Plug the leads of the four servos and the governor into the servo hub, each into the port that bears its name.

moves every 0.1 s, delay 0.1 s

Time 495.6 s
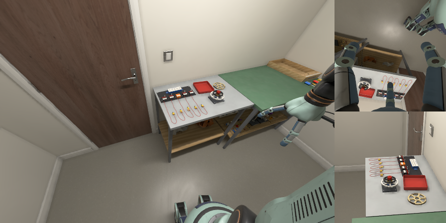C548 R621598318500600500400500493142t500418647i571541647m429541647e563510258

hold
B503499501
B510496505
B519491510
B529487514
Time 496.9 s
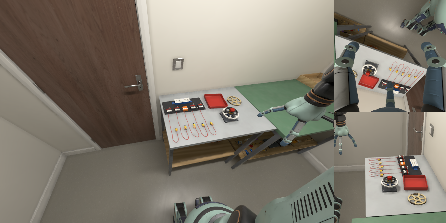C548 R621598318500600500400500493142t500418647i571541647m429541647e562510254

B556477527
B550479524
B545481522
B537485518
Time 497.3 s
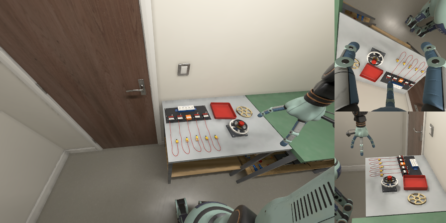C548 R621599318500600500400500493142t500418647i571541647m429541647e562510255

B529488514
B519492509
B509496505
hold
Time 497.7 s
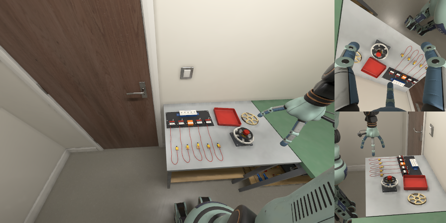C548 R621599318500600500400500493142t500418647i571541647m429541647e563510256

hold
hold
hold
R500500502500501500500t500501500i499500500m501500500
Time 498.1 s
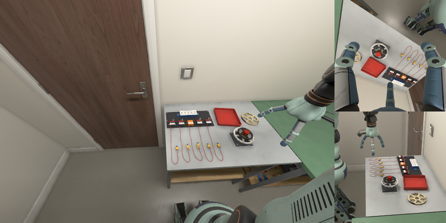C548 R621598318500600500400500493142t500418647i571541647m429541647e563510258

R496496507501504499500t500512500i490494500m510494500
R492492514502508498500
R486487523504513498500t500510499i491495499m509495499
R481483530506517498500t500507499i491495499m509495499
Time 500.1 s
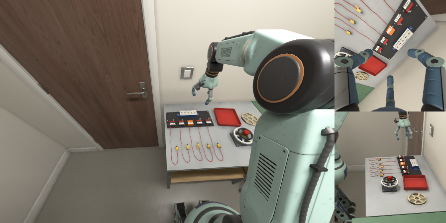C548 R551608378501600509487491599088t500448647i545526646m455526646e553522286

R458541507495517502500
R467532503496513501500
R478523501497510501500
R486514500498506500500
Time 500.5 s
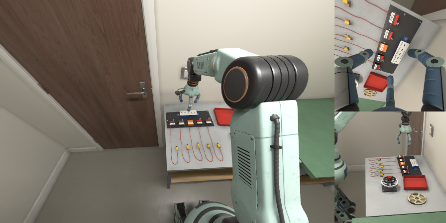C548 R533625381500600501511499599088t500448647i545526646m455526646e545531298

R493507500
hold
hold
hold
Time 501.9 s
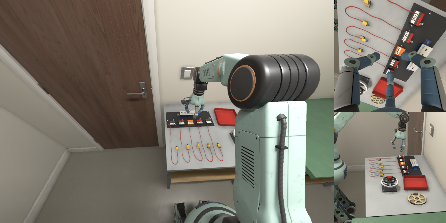C548 R544633365499599485508515599052t500468647i530517646m470518647e549531297

R526524471491496500500t500506500i490494500m510494500
R525529471491496500500t500506500i496498500m504497500
R524531473491496500500i495498500m505497500
R524532474492496500500t500504499i497498499m503498499
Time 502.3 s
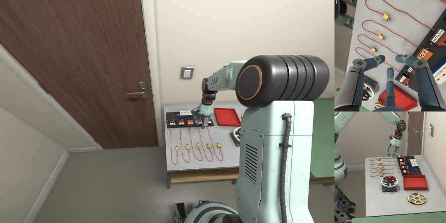C548 R556644351500596472501528596028t500479647i519511647m480511647e554532299

R523531475492496500500t500509496i489494495m511494495
R518526479493497500500t500499500i499499500m502499500
R513519485496498500500t500497501m499501501
R509512490497498499500
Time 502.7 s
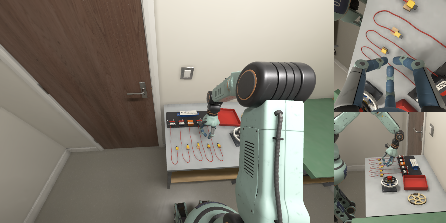C548 R566657340501592460496540592013t500485645i513507644m487507644e558537304

R506507494
R502503497
R500501499
R500500500
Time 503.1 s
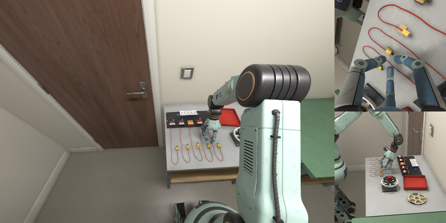C548 R569661337503591458495542591022t500481647i516509646m484509646e559539305

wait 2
R499502499t500505500i496498500m504498500
R497504497
R496505496t500505500i496498500m504498500
R497505497t500505500i496498500m504498500
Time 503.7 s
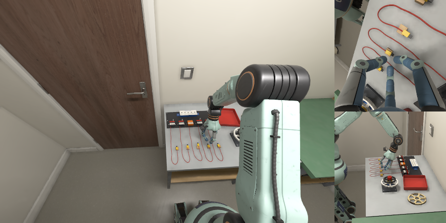C548 R568662336503591458495542591016t500484647i514508647m486508646e559539306

R497504497t500505500i496498500m504498500
R497504497t500501500i499499500m500499500
R498506497t500506497i492495496m508495496
R499507497t500501500i499499500m500499500
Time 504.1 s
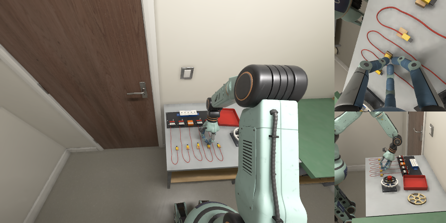C548 R567664335503591458495542591007t500489647i510506647m489506646e559539306

R500506498t500506498i493496497m507496497
R500504498t500509495i489494493m511494493
R500502496t500498501i501501501m499501501
R501501494
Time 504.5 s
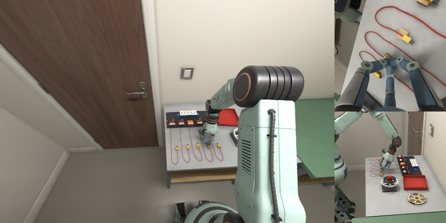C548 R567666334503591458495542591000t500493645i506504645m493504645e559540307

R501500492
R501500491i502501501
R501500492
R501500492
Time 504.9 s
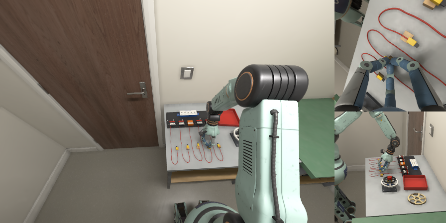C548 R567666331503591458495542591004t500490647i508505646m491505646e559539306

R500500492
R500500492
Ri501500501
hold
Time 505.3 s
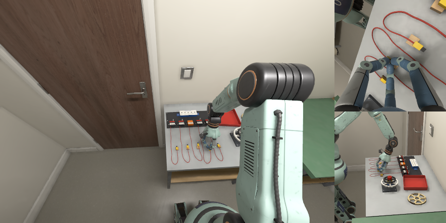C548 R567666327503591458495542591004t500490647i508505646m491505646e559537304

hold
Rt500487500i508505500m492505501
Rt500487499i508505499
Rt500485500i508505499m492505500
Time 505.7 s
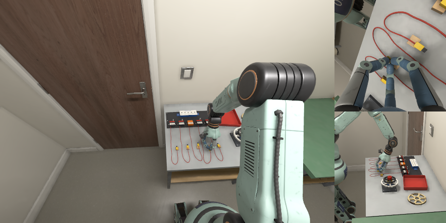C548 R567666327503591458495542591007t500487647i509505646m490506646e559537304

R500501500t500481501i508506499m490506501
Rt500479501i504503501m488507502
Rt500480500i501500501m488508503
Ri498498501m499501501
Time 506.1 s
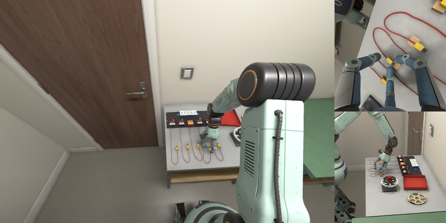C548 R567666327503591458495542591038t500464648i519511645m480511646e559537304

Rt500494499m506497499
Rm508495499
hold
hold
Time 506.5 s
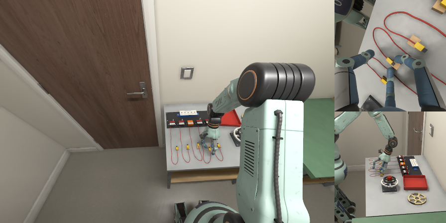C548 R567666327503591458495542591044t500452647i517510646m481511647e559537304

hold
R501500497505502500500
R501500494510504500500
R501500492512505500500
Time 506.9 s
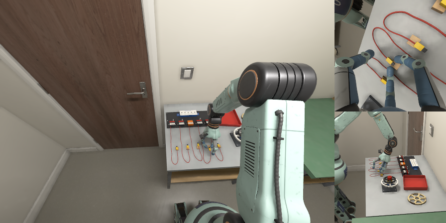C548 R568667326502592461496540592042t500451646i517510646m483510647e559536303

R501501492512505500500
R500501493512504500500
R500500494511504500500
R501501495507503500500
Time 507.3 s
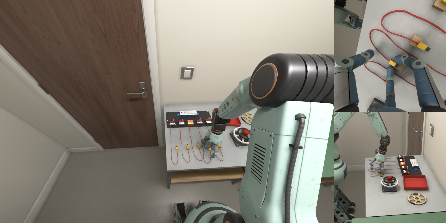C548 R568667324500598478502522598042t500451646i517509646m483510647e560529296

R501503496
R500504498
hold
R500502500
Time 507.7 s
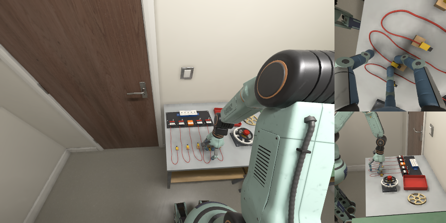C548 R568668322499599484505516599042t500451646i517509646m483509647e560528294

hold
Ri500501501m500501501
Rm500502501
hold
Ri499502501m500503501
Rm500504501
R499500499
R498498500
Ri501499499m499498499
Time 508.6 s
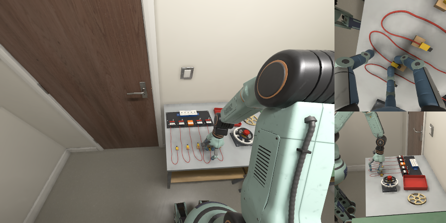C548 R568668322499599484505516599042t500451646i516511647m484512647e560528294

Ri501499499
hold
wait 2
R500500499
R500500498
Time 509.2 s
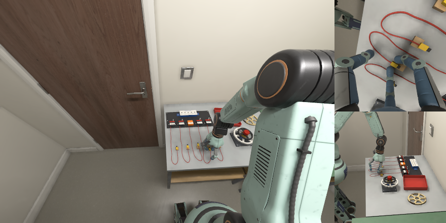C548 R567667322499599484505516599042t500451646i517510646m483509646e560528294

hold
hold
hold
Ri493496500m507497500
hold
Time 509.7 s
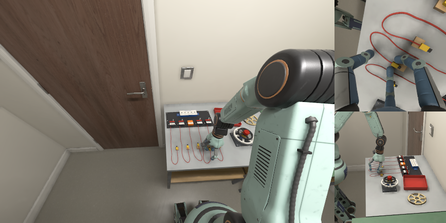C548 R567667322499599484505516599042t500451646i517510646m483509646e560527293

hold
Rm503498500
Ri496498499m505498500
Ri494497498m507498499
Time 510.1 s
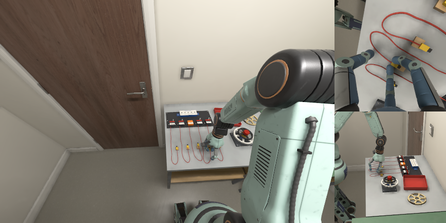C548 R567667322499599484505516599035t500451646i512506647m488506647e560527293

Ri493497498m509498498
Ri492498497m510498497
Ri491499496m510498495
Ri490500496m510499494
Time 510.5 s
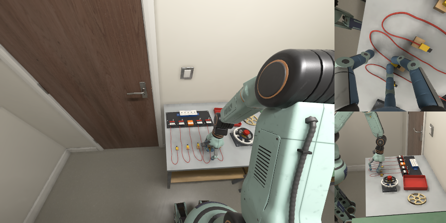C548 R567667322499599484505516599032t500452646i511505647m489505648e560527293

hold
hold
Ri502501500m498501500
Ri508505499m491505499
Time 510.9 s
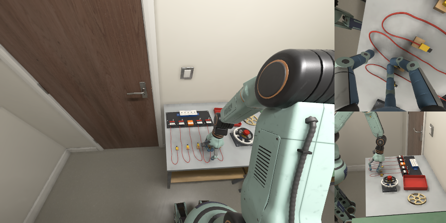C548 R567667322499599484505516599029t500452646i507504645m491506647e560527293

Ri508505499
R500501500i508505499m491505500
Ri507504501m497502501
Ri503502502m500500501
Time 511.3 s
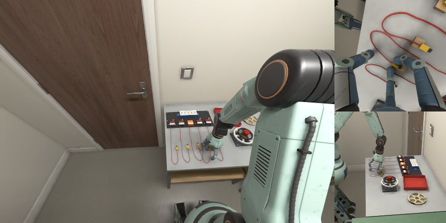C548 R567668322499599484505516599042t500452646i515509644m482511646e560527293

Rm502499501
Ri499500501
Rm501499500
hold
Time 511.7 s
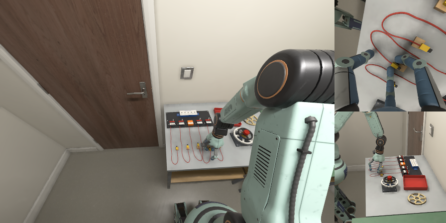C548 R567668322499599484505516599043t500451646i517510646m483510647e560527293

hold
hold
hold
hold
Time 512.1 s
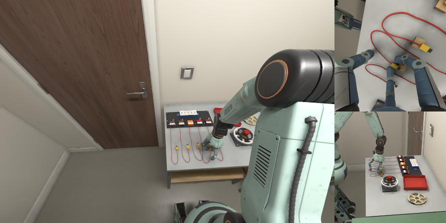C548 R567668322499599484505516599043t500451646i517510646m483510647e560527293

hold
hold
hold
hold
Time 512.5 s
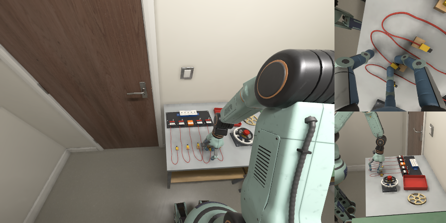C548 R567668322499599484505516599043t500451646i517510646m483510647e560527293

R500500501500506500500
R501501501500511500500
R501501501500508500500
hold
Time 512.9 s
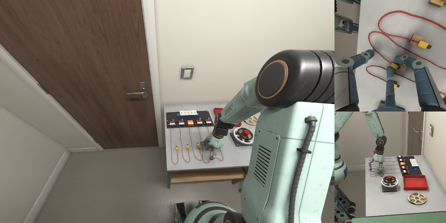C548 R568668322498599484515516598042t500451646i517510646m483509647e560528294

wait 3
R500501500
hold
hold
R500500500m500501500
R500499500
hold
hold
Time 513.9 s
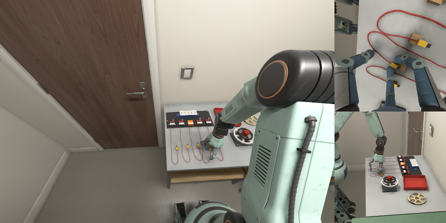C548 R568668322498599484515516598042t500451646i517510646m484510647e560528294

hold
Ri493496500m506496500
hold
hold
Ri497498500m503498500
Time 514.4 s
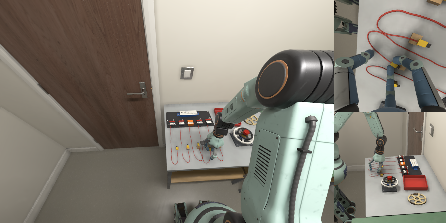C548 R568668322498599484515516598036t500451646i512507647m487507647e561528294

Ri496498500m505497499
Ri494497499m507497498
Ri492497498m509497496
Ri491498497m510498496
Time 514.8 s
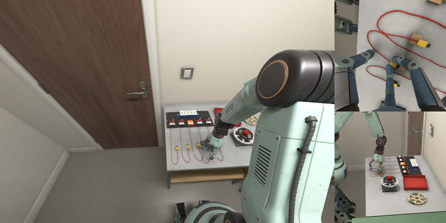C548 R568668322498599484515516598033t500451646i512505648m489505648e560528294

Ri490499495m510499494
Ri489500494m511500494
hold
hold
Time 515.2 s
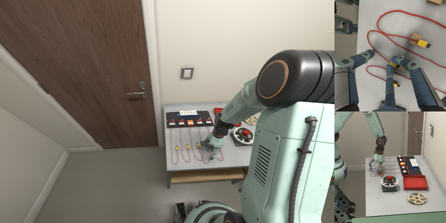C548 R568668322498599484515516598033t500452646i511505647m489505646e560528294

R500499499
R500498498498500501500
R500499499494496501500
R500500501490491501500
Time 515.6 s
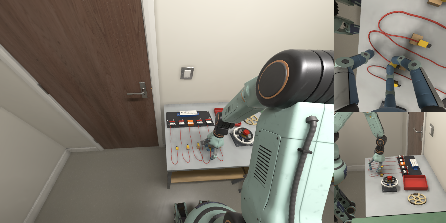C548 R568667322497598482515518597033t500451646i511505647m489506646e561528294

R500500502487489501500
R499500500484490501500
R499500500484491500500
R499500502485493500500
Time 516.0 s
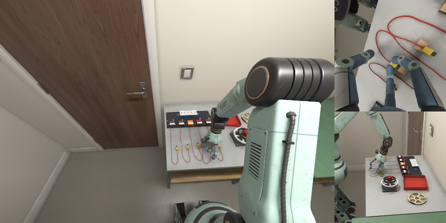C548 R568667321500592462499538592033t500451646i511505647m489506646e560533300

R499500504486496500500
R500500504488498499500
R500500504493500499500
R500499504499500500500
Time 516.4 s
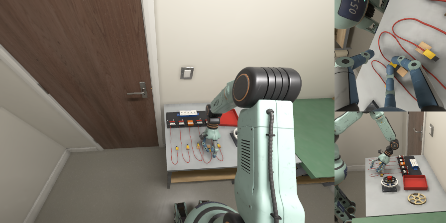C548 R567667322504583445495555583033t500451646i511505647m489506646e559541307

R500498502504500500500
R500498501508500500500
R500498501512500501500
R500498502515500501500
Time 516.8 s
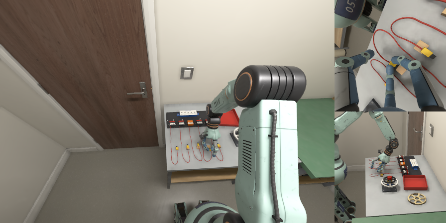C548 R567666323503587451495549587033t500451646i511505647m489505646e559540306

R500498501516500501500
R500499501517500501500
R500500501518500501500
R500501500517500501500
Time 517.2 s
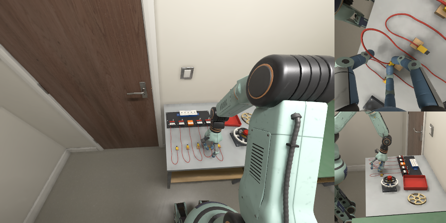C548 R567666324502597474494526596033t500451646i511505647m489505646e559531298

R500501499517500501500
R500501500517500501500
R500500500511500501500
hold
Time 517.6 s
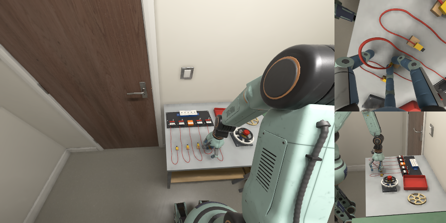C548 R567666325500600499494501600033t500451646i511505647m489505646e559525290

hold
hold
hold
Rt500513500i498501500m501501501
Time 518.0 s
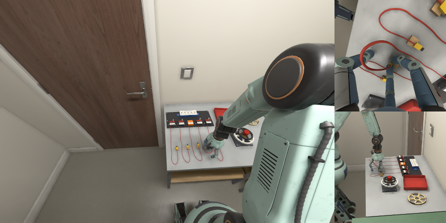C548 R567666325500600500494500600033t500451646i511505647m489505646e559524289

Rt500515503i497502500m501502502
Rt500512504i496503499m502503502
Rt500513503i494502498m505502500
R500501500t500517500i493501498m507502499
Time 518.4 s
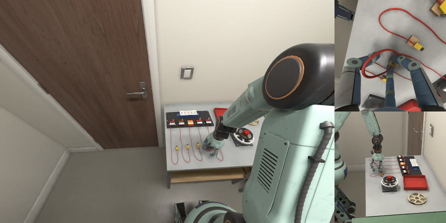C548 R567666325500600500494500600025t500465650i511507647m488506648e559524289

Rt500520497i492499497m509501496
Rt500521495i491498496m510500494
Ri490496495m509500495
hold
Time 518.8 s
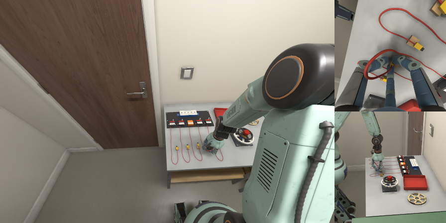C548 R567666325500600500494500600009t500490647i511507647m489507647e560524289

hold
hold
R499498504i499500500m501499500
R499497507i499500500m500499500
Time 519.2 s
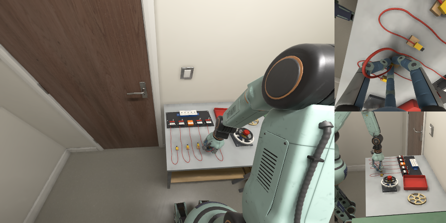C548 R567666325500600500494500600006t500494645i511506647m489507647e559524289

R499498506t500498500i501501500m499501500
Rt500496500i503502499m498503499
Rt500495500i503502499m497503499
hold
